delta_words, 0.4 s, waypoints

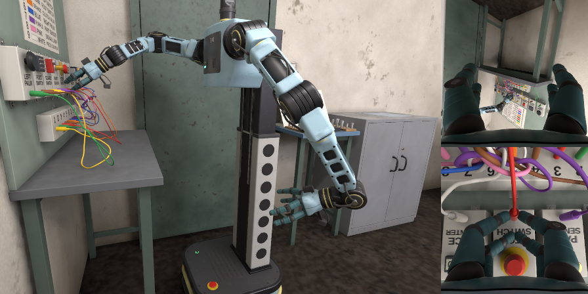R -611 13 1056, -77 56 -30, 35 -1 -94, 8, tips 19 -13 129, 19 12 129, -19 6 127, -19 -6 127. L 200 378 753, -84 39 38, -37 12 -92, 112, tips 19 66 131, 19 -66 131, -19 -66 131, -19 66 131. Base. Camera 1101, 1 24 97, 100 -2 0

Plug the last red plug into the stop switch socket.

R left 1 up 2 tipnear 2 tipleft 5 close 8t499511496i504482491m500490495r500510495 L right 0 tipaway 0t500500500r500500500 B500500500
